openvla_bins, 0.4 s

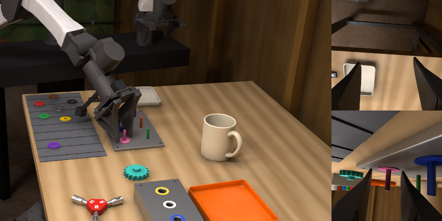R -109 64 1396, 52 84 -18, 66 -27 70, 41. L -37 -229 1747, -6 91 42, 88 -15 45, 75. Camera 1493, 7 -90 -42

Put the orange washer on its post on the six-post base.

128 107 120 129 128 130 140 128 128 128 128 128 128 255
